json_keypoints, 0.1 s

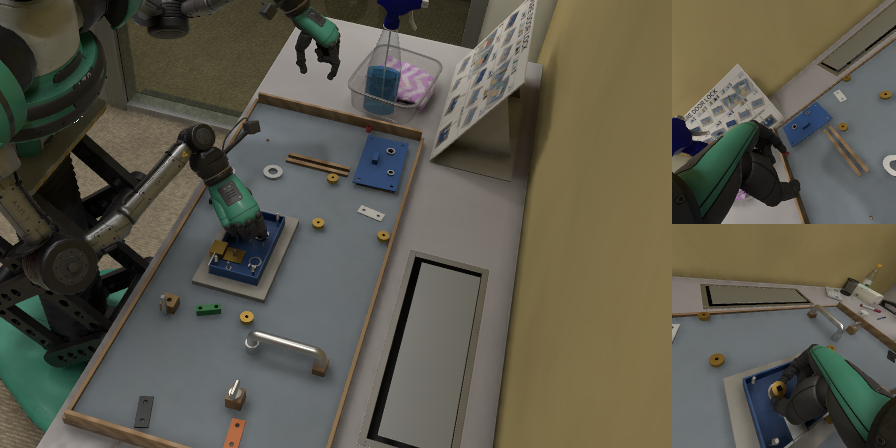R 438 28 797, 26 23 -94, 69 -72 1, 9, tips 15 28 124, 15 60 125, 7 45 62, -10 43 56, -22 42 51. L 442 377 949, 0 0 -100, -100 0 0, 28, tips 15 -17 124, 15 -76 125, 6 -43 74, -9 -40 66, -21 -39 59. Base. Camera 766 -883 1838, -13 68 -72, 96 27 8
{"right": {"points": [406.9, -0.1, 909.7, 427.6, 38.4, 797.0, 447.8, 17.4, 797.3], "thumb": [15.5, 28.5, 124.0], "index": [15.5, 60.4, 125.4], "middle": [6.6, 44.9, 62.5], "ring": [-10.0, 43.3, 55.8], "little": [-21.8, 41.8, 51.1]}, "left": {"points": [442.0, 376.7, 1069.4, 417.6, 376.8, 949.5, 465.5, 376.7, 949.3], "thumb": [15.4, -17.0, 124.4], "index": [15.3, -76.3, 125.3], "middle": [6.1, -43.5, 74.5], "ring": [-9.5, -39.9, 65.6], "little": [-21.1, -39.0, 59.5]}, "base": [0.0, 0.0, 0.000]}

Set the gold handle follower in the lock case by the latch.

{"right": {"points": [406.8, -0.4, 909.6, 430.7, 34.8, 796.9, 444.6, 20.4, 797.1], "thumb": [16.4, 38.0, 121.5], "index": [17.0, 50.9, 122.4], "middle": [6.5, 44.9, 62.8], "ring": [-10.4, 42.9, 55.7], "little": [-21.2, 41.1, 51.5]}, "left": {"points": [442.0, 376.6, 1069.5, 417.5, 376.6, 949.6, 465.5, 376.6, 949.4], "thumb": [15.6, -16.7, 124.2], "index": [15.2, -76.4, 125.2], "middle": [6.1, -43.3, 75.0], "little": [-20.6, -39.0, 59.6]}, "base": [0.0, -0.1, 0.000]}
